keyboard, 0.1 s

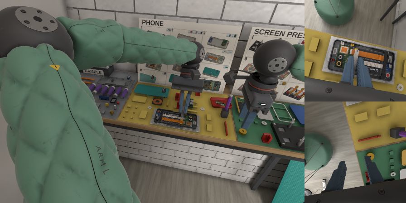R 303 385 410, 0 100 0, 22 0 98, 40. L 130 436 513, -11 87 -48, -98 0 21, 8. Camera 488, 2 62 79, 100 -3 0

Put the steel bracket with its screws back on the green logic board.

L> d2 f5 s4 x1
